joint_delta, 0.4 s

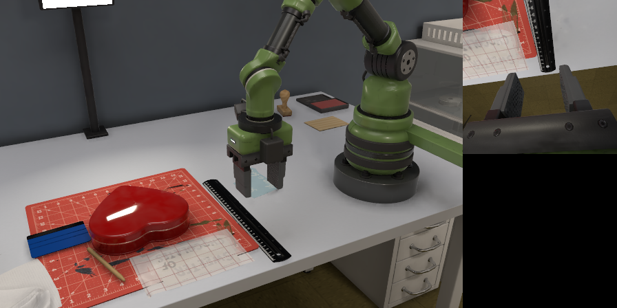R joints -12 44 99 -11 43 90, 329 71 119, 0 0 -100, -100 -1 0, 50. Camera 652 649 485, -38 -82 -43, -90 43 -2

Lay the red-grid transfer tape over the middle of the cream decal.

done
